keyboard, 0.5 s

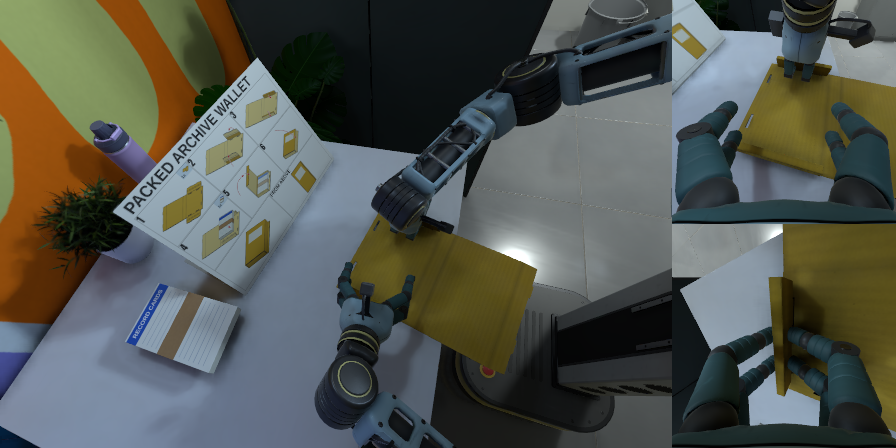R 97 623 353, 22 89 39, -46 45 -77, 6, tips 19 -12 129, 19 10 128, -19 10 128, -19 -12 129. L 6 558 181, 23 53 81, 97 -1 -26, 98, tips 18 58 132, 19 -56 132, -19 -58 131, -19 57 132. Base. Camera 644, -11 87 48, 99 13 0

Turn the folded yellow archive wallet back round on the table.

R> d44 r1 s15 e19 x6 index 0 0 1 ring 0 0 -1 L> a29 r6 s25 k8 q18 l5 z14 thumb 0 1 0
